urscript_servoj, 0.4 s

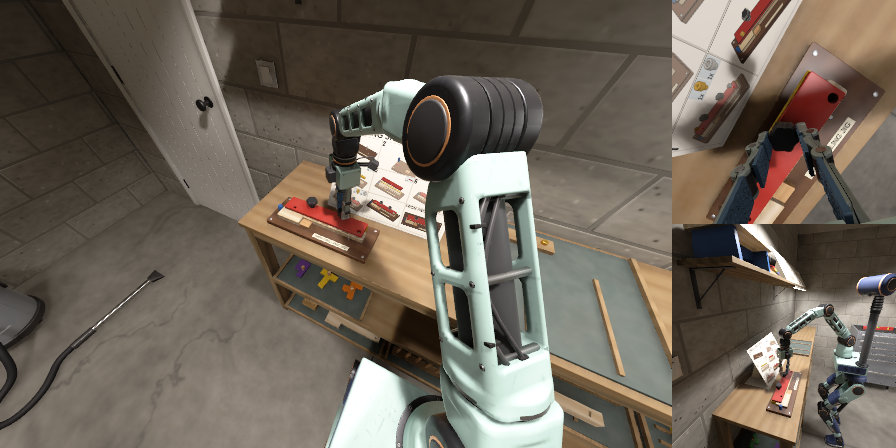R joints -35 40 9 78 -6 62 89, 468 384 88, -1 0 -100, -69 -72 0, 35. Torso joints 324. Base. Camera -10 170 608, 59 30 -75, 45 -89 0
servoj([-0.6154, 0.7032, 0.1602, 1.3633, -0.1092, 1.0853, 1.5527])
rq_move(190)
set_torso([0.324])
set_base([0.000, 0.000, 0.0000])

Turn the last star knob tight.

servoj([-0.7451, 0.7046, -0.0369, 1.3537, 0.0267, 1.0928, 2.2946])
rq_move(166)
